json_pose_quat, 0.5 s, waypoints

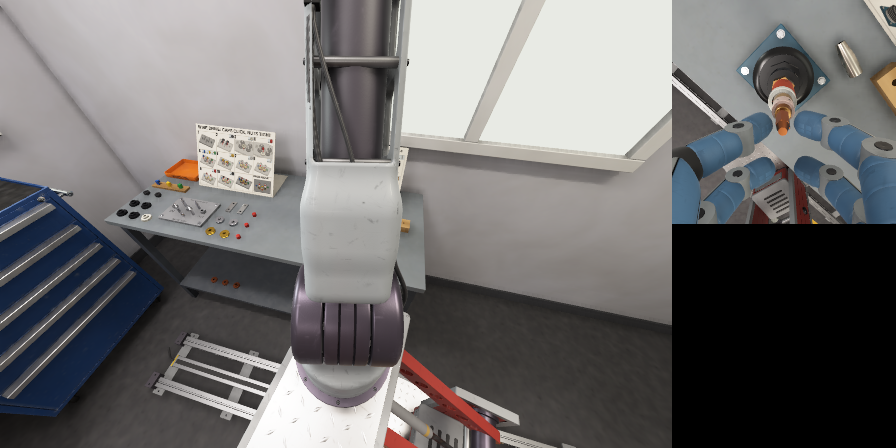R 367 -416 1051, 1 0 -100, -53 -85 0, 14, tips 18 -15 147, 18 15 147, -18 15 146, -18 -15 146. Base. Camera 160 117 1518, 28 -63 -72, -91 -41 0
{"arm": {"position": [0.367, -0.416, 1.051], "rotation": [0.001, 0.961, -0.276, 0.004], "gripper": 0.014, "thumb": [0.018, -0.015, 0.147], "index": [0.018, 0.015, 0.147], "middle": [-0.018, 0.015, 0.146], "ring": [-0.018, -0.015, 0.146]}, "base": [0.000, 0.000, 0.000]}

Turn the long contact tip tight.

{"arm": {"position": [0.367, -0.436, 1.051], "rotation": [0.003, 0.956, 0.293, 0.003], "gripper": 0.015, "ring": [-0.018, -0.014, 0.146]}}
